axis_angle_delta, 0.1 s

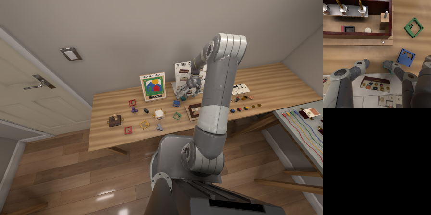R 568 -40 72, -32 -4 -95, -26 96 5, 38, tips 0 -32 176, 30 125 157, 0 29 178, -30 124 157. Base. Camera 5 162 841, 48 4 -87, 9 -100 0

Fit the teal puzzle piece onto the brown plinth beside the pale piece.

position: 0.0 0.1 0.9; rotation: 0.06 -0.70 0.71 0.7; thumb: 0.0 0.0 0.0; index: 0.0 0.0 -0.1; middle: 0.0 0.0 0.0; ring: 0.0 0.0 0.0
base: 0.0 0.0 0.0
